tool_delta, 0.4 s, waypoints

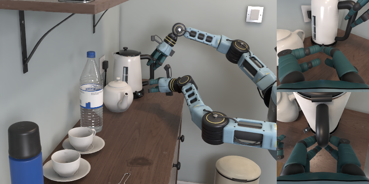R 84 475 1776, -56 82 -7, -10 2 99, 0, tips 19 -5 129, 19 5 130, -19 12 130, -19 -9 130. L 80 522 1617, -65 22 73, 75 0 67, 0, tips 1 0 132, 19 -13 105, -19 -12 105, -19 12 105. Camera 626, 1 33 94, 100 -3 0

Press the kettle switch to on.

R502500498500503500500t499519488i501467474m501464476r501538470 L516500435500500500500t500500500i500499500m500500500r500500500
